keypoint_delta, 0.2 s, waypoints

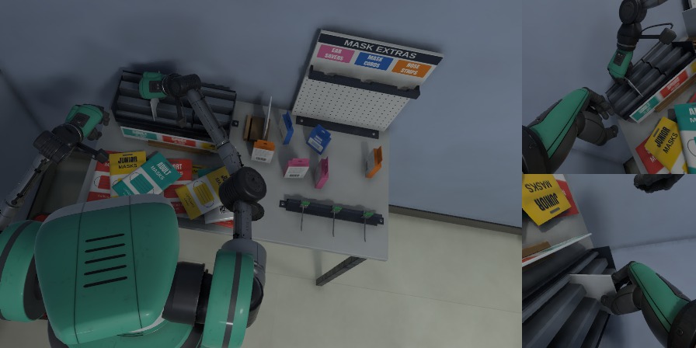R -190 1129 757, -3 84 54, -100 2 -8, 2, tips 16 37 124, 22 55 126, 4 53 125, -13 50 122, -28 50 110. L -310 1052 578, 3 96 27, -28 27 -92, 20, tips 15 -29 124, 21 -64 125, 4 -64 125, -12 -65 122, -28 -67 110. Base. Camera 2043, 12 91 40, 99 -13 0

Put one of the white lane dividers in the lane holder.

R500497500504501501495501500t500499500i500502500m500503500r500503500l500503500 L500500500501499505499502497t500500500i500500499r500500500l500500500 B500500500
